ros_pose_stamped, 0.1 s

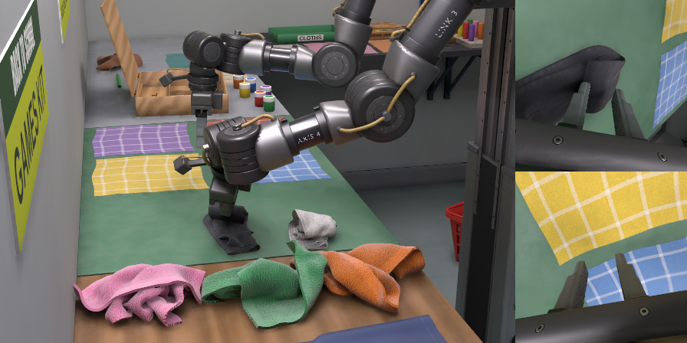R 491 -313 887, 6 -1 -100, -17 -99 0, 36. L 481 -12 852, -7 -60 -80, -37 -73 58, 29. Base. Camera 705 1404 1437, -18 -92 -34, -98 20 -1
right_pose: {position: {x: 0.4908, y: -0.3130, z: 0.8874}, orientation: {x: 0.996, y: -0.085, z: 0.032, w: 0.003}}
right_gripper: {position: 0.0360}
left_pose: {position: {x: 0.4812, y: -0.0121, z: 0.8520}, orientation: {x: 0.928, y: -0.189, z: 0.026, w: 0.319}}
left_gripper: {position: 0.0293}
base: {forward: 0.0000, left: 0.0000, turn_left: 0.000}

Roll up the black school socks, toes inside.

right_pose: {position: {x: 0.4907, y: -0.3130, z: 0.8874}, orientation: {x: 0.996, y: -0.085, z: 0.032, w: 0.003}}
left_pose: {position: {x: 0.4828, y: -0.0022, z: 0.8649}, orientation: {x: 0.928, y: -0.190, z: 0.025, w: 0.319}}
base: {forward: 0.0000, left: 0.0000, turn_left: -0.001}
